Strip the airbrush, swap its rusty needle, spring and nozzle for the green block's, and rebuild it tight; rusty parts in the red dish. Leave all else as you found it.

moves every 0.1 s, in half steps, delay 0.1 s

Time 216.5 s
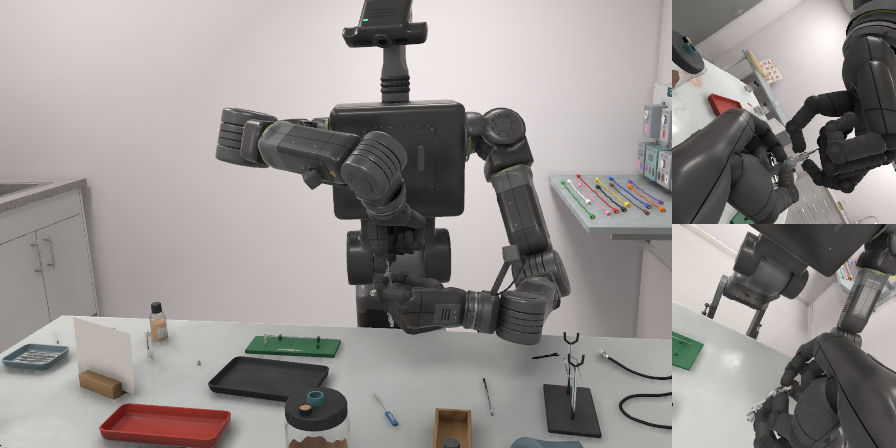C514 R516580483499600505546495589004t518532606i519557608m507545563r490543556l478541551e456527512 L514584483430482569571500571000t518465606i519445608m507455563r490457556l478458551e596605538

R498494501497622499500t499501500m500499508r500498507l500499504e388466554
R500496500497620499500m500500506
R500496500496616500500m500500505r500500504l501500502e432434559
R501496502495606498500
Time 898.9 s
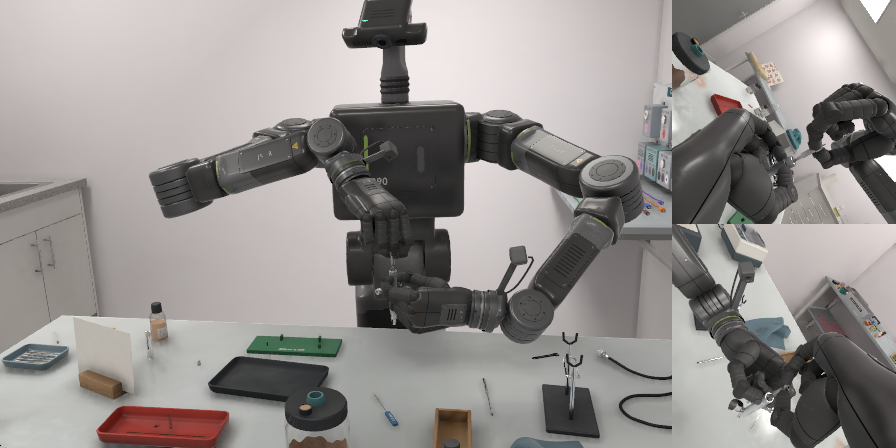C514 R518575480510599490553486417000t517536606i520554608m506545563r489543556l478541551e426550525 L516583483429479567569498572000t517464606i519445608m507455562r489457555l477458551e617557513

R499500503
R500500500
hold
hold
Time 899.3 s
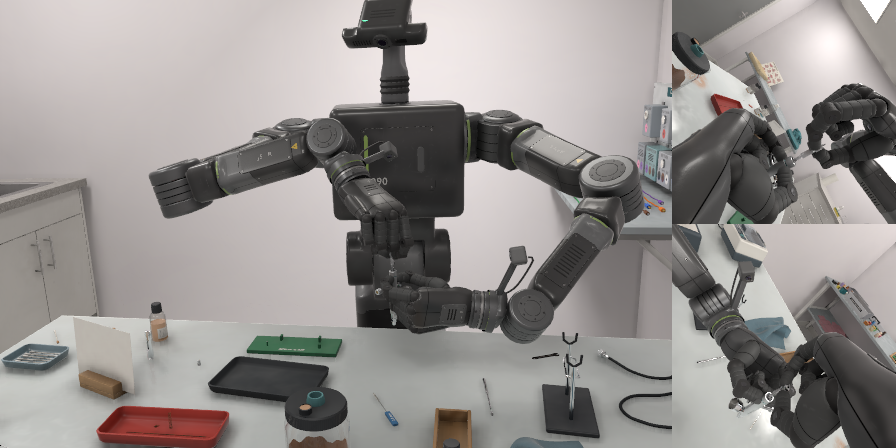C514 R518575480510599490553486417000t517536606i520554608m506545563r489543556l478541551e425550525 L516583483429479567569498572000t517464606i519445608m507455562r489457555l477458551e617557513

R502500504
Rt502504499i500495497
hold
R499500503
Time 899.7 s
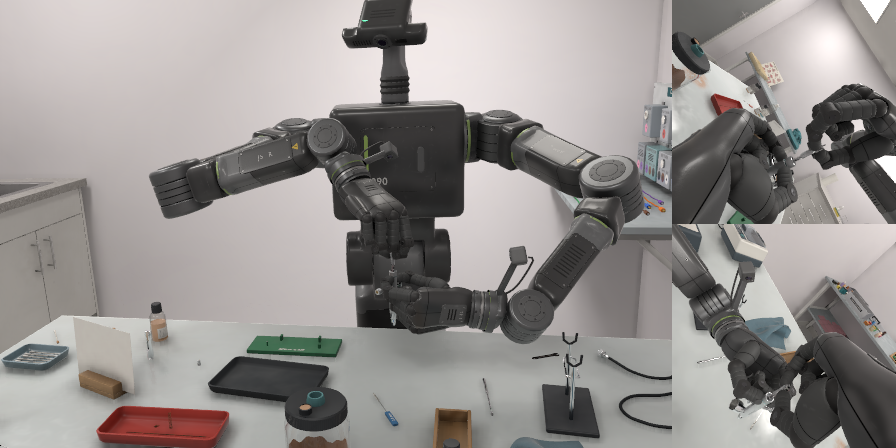C514 R518575480510599490553486417000t518536606i519553608m506545563r489543556l478541551e426550525 L516583483429479567569498572000t517464606i519445608m507455562r489457555l477458551e617557513

hold
hold
R501500502
hold
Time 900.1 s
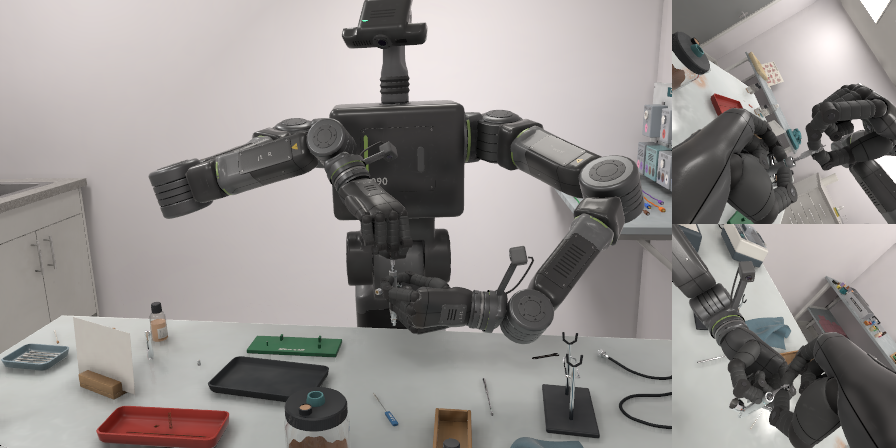C514 R518575480510599490553486417000t518536606i519553608m506545563r489543556l478541551e425550525 L516583483429479567569498572000t517464606i519445608m507455562r489457555l477458551e617557513

Lt503481489
hold
hold
hold
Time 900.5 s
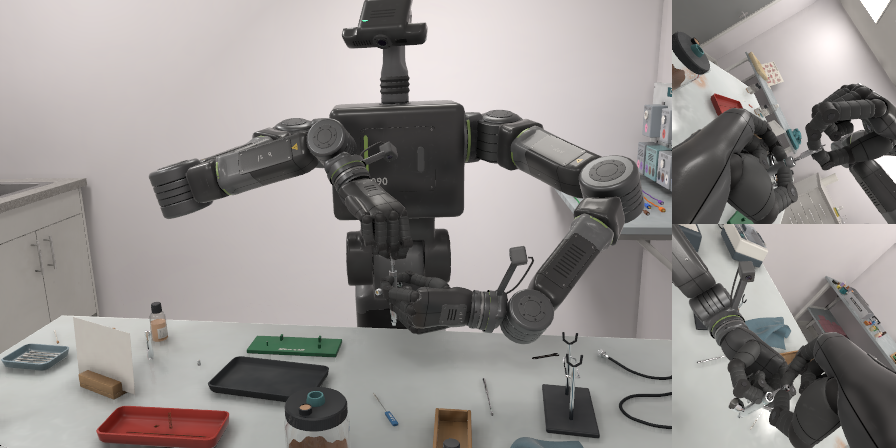C514 R518576480510599490553486417000t518536606i519553608m506545563r489543556l478541551e425550525 L516583483429479567569498572000t517464606i519445608m507455562r489457555l477458551e617557513

hold
R501498502
R501496502
R501494502
hold
R499496503
hold
